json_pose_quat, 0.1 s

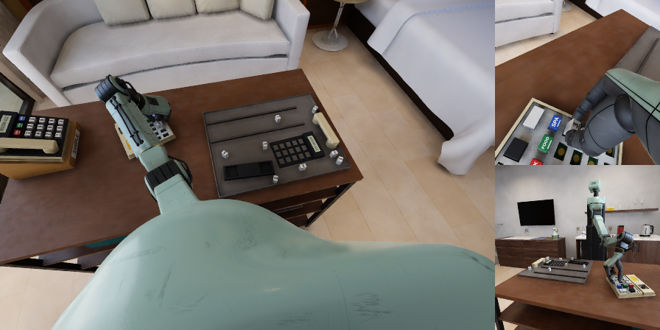R 799 121 847, 22 23 -95, 19 -96 -19, 7, tips 19 39 148, 21 74 150, 8 54 76, -14 52 68. Base. Head -20 60. Camera 92 -23 1526, 46 -17 -87, -35 -94 0
{"arm": {"position": [0.799, 0.121, 0.847], "rotation": [0.109, -0.983, -0.085, -0.122], "gripper": 0.007, "thumb": [0.019, 0.039, 0.148], "index": [0.021, 0.074, 0.150], "middle": [0.008, 0.054, 0.076], "ring": [-0.014, 0.052, 0.068]}, "base": [0.000, 0.000, 0.000], "head": [-0.353, 1.055]}

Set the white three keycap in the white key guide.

{"arm": {"position": [0.797, 0.119, 0.847], "rotation": [0.103, -0.984, -0.086, -0.119], "gripper": 0.000, "thumb": [0.021, 0.051, 0.145], "index": [0.023, 0.063, 0.146]}}
